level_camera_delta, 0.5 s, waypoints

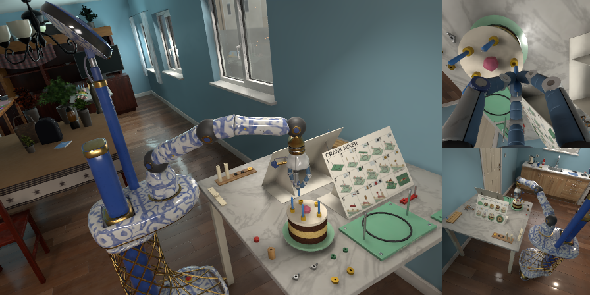R 207 659 985, 0 100 1, 40 0 91, 3, tips 0 -8 146, 9 5 146, -9 5 146. Base. Camera 876, -7 41 91, 99 16 0

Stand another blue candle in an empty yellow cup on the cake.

R503510495500500499497t500509495i491495495m509494495
